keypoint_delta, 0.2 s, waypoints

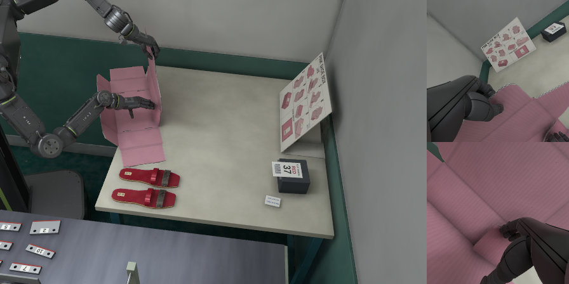R -251 1181 1340, 39 91 16, 84 -42 33, 81, tips 12 -12 103, 18 94 102, 3 92 104, -10 92 101, -24 89 85. L -203 914 1361, 9 100 2, -96 9 -26, 0, tips 14 -46 101, 17 -57 105, 3 -56 105, -11 -58 102, -24 -57 92. Base. Camera 2045, 4 71 70, 100 -6 0

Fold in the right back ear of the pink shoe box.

R470460481500500499500500497t500500500i500499501m500500500r500500500l500500500 L501503500497500499497501499t503485491i500510497m501511496r500501500l500501500 B501499500
